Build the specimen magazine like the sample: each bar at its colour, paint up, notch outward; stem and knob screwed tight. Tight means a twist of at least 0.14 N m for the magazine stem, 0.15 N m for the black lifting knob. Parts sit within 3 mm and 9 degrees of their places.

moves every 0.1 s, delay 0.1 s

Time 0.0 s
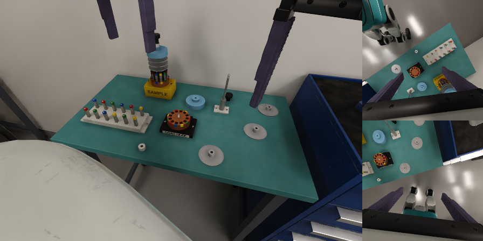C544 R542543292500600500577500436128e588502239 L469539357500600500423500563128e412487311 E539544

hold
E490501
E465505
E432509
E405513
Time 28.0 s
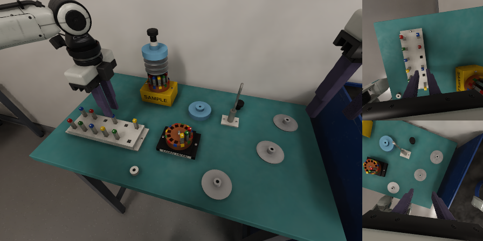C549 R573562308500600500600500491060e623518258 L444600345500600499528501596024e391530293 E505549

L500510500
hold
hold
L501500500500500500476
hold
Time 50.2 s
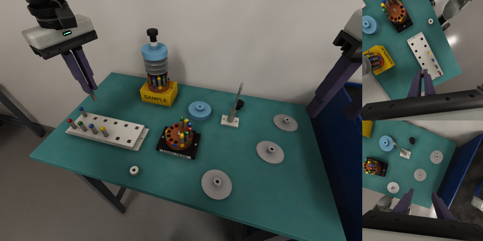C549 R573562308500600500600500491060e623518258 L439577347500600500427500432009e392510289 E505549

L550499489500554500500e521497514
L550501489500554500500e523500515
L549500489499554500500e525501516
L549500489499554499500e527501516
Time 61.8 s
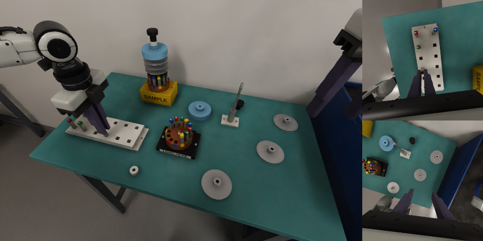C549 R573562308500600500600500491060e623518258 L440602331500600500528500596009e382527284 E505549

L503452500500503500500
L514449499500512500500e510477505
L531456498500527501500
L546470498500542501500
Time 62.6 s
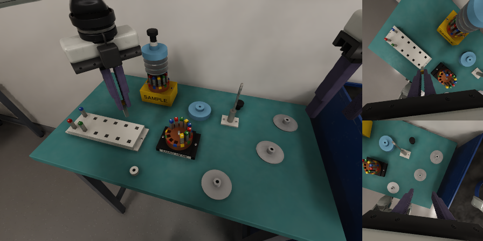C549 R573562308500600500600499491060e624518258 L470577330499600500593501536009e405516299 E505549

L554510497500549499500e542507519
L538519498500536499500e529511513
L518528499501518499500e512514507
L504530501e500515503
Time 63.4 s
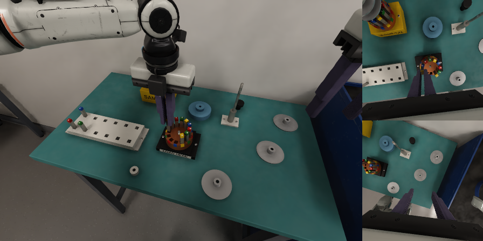C549 R573562308500600500600500491060e623518258 L490593328500600500596500472009e418525306 E505549

L500504500
hold
hold
L500505500
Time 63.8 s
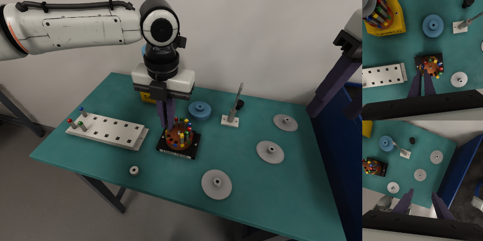C549 R573562308500600500600500491060e623518258 L490594328500600500596500472009e418525306 E505549

L500510500500500500514
L500508500500500500512
hold
hold
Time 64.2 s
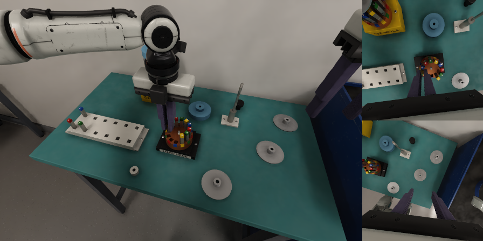C549 R573562308500600500600500491060e623518258 L490597328500600500596500472009e418527306 E505549

hold
hold
hold
hold
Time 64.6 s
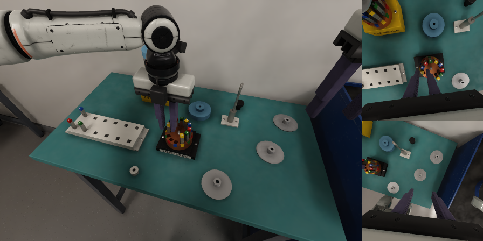C549 R573562308500600500600500491060e623518258 L490597328500600500596500472021e418527306 E505549

hold
hold
L499489500
L496478500500497500500
L479476503500486500500
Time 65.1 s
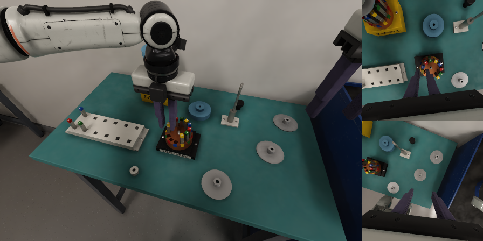C549 R573562308500600500600500491060e623518258 L489592328500600500596500473021e417525305 E505549

L458482505500473500500e466489486
L443491507499463499500e455494480
L436498507499458500503e453499476
L434501508499457500500e455502473
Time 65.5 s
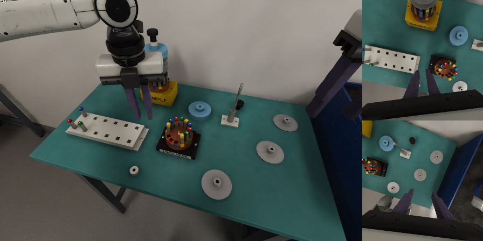C549 R573562308500600500600500491060e624518258 L467588331501600500597499524021e399522297 E505549

L434501508500457501500
L434502508500456501500
L435503508500457501500
L438507507499459500500
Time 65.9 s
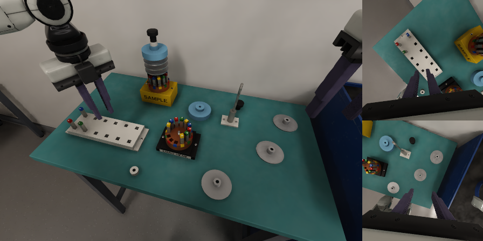C549 R573562308500600500600500491060e624518258 L438589335501600500562499579024e382525284 E505549

L445514506499464500500e479506476
L465525504500477501500
L485532503500490501500
L496530501500497501500
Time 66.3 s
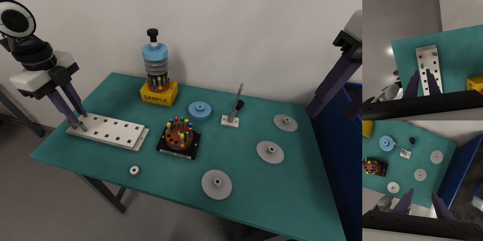C549 R573562308500600500600500491060e624518258 L422599337501600500529500596024e376529277 E505549

L499521500
L500510500
L501503500
hold
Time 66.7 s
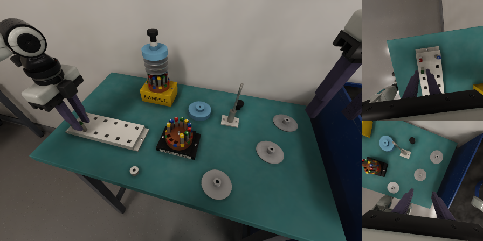C549 R573562308500600500600500491060e624518258 L421604337500600500528500596024e376531278 E505549

hold
L500500500500500500476
hold
hold
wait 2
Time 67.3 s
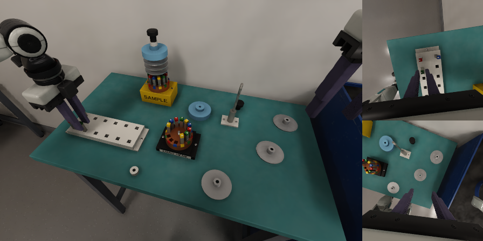C549 R573562308500600500600500491060e624518258 L421604337500600500528500596009e376531278 E505549

hold
L500498500
L500488500
L500475500
L501461500500501500500
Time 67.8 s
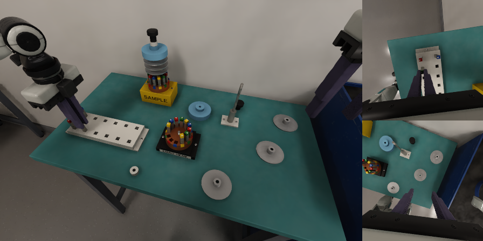C549 R573562308500600500600500491060e624518258 L422601337500600500528500596009e376530277 E505549

L504452499500502500500e504482502
L518453497500508500500
L533460494500514500500
L546475491499520501500
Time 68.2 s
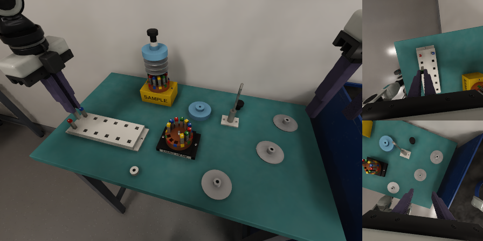C549 R573562308500600500600500491060e624518258 L427582336501600500536499593009e379523280 E505549

L555490490499524501500
L559498490500525500500e527491524
L559500489500526499500e529491523
L559500489500526499500e533493524
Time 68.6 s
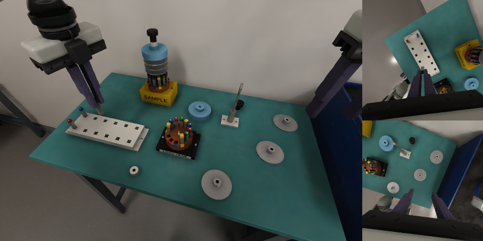C549 R573562308500600500600500491060e623518258 L451577332499600500567500575009e391518291 E505549

L559500489500526499500e537495524
L560500490500525499500e541496523
L558501490500524499500e542497520
L550509491500522499500e537501516
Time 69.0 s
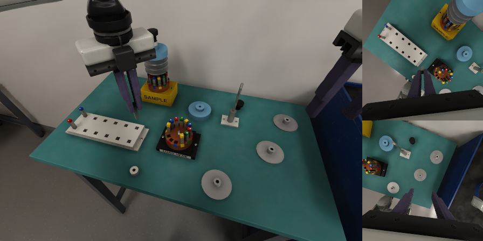C549 R573562308500600500600500491060e623518258 L477577327500600500590500543009e409516301 E505549

L539518493500517499500
L522526497500509499500
L507529499
L500525500
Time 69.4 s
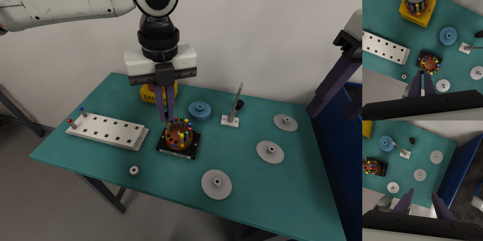C549 R573562308500600500600500491060e623518258 L490585324500600499597500524009e418521305 E505549

L499519500501500500500
L499514500
L500511500500500500500
L500506500
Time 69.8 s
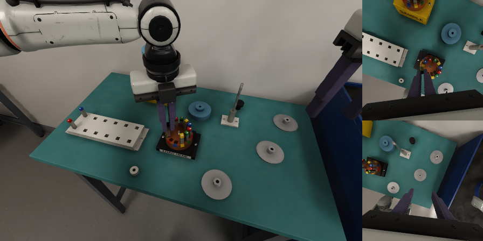C549 R573562308500600500600500491060e623518258 L490593324500600500597500524009e417524305 E505549

hold
hold
L500505500
L500510500500500500515
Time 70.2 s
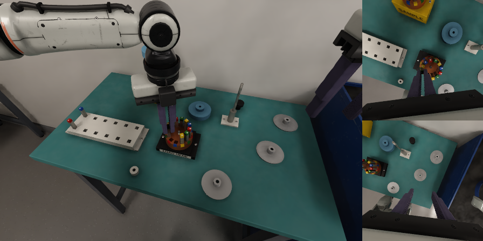C549 R573562308500600500600500491060e623518258 L490595324500600500597500524009e417525306 E505549

L500508500500500500512
hold
hold
hold
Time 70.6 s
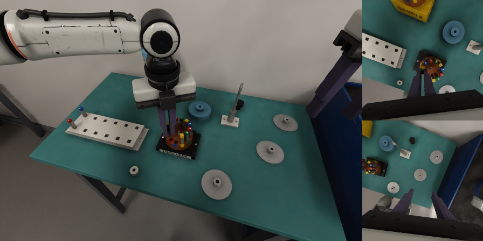C549 R573562308500600500600500491060e623518258 L490597324500600500597500524021e417526306 E505549

hold
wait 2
L500489500e501491499
L496479501500499500500
L480477504500493500500
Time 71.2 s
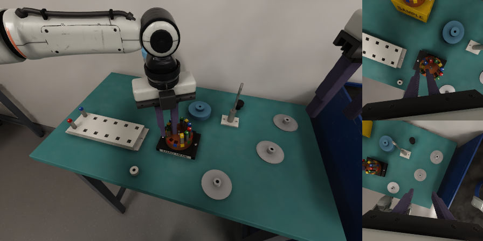C549 R573562308500600500600500491060e623518258 L490594324500600500597500524021e417523305 E505549

L461481507500485500500
L447489510500480500500
L439497512500477500500e455500477
L437501512499476500500e456502474
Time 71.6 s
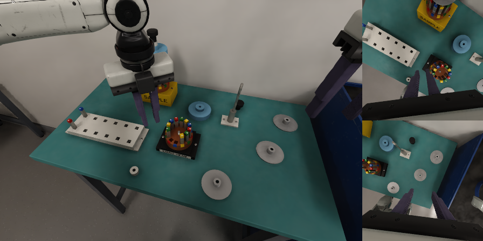C549 R573562308500600500600500491060e624518258 L472588328501600500589499546021e400522297 E505549

L437501512499476500503e459504472
L436502512500476501500e465506473
L436502512500476501500e469505472
L436501512500476501500
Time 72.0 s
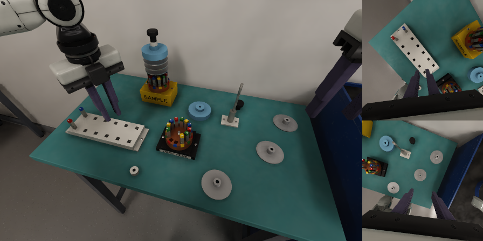C549 R573562308500600500600500491060e624518258 L444588333501600500566499575024e383524285 E505549

L437502513500476501500
L442508512500477501500
L449515510500480501500
L468525506500488501500
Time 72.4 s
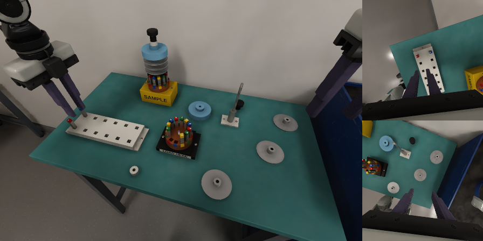C549 R573562308500600500600500491060e624518258 L418591339501600500536500593024e375528276 E505549

L486532503500495501500e497508497
L497529501e499504499
L500520500
L500510500
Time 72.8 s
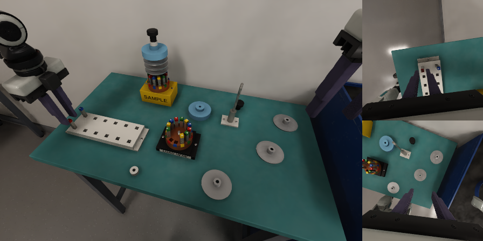C549 R573562308500600500600500491060e623518258 L412603340500600500528500596024e374531275 E505549

hold
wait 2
L501500500500500500476
hold
hold
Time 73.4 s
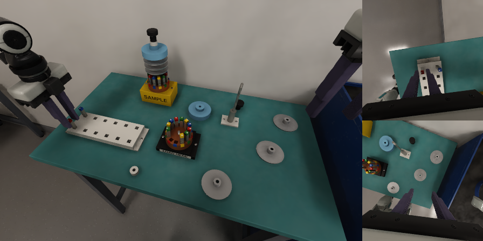C549 R573562308500600500600500491060e623518258 L412604340500600500528500596024e374531275 E505549

hold
hold
hold
L500494500
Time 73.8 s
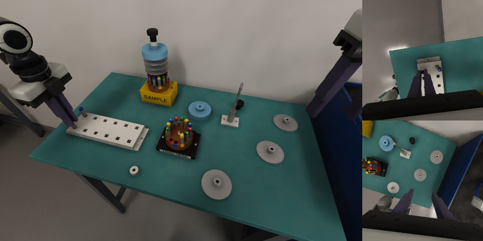C549 R573562308500600500600500491060e623518258 L412604340500600500528500596009e374531275 E505549

L500483500
L500468500
L501454500
L510450497500502500500
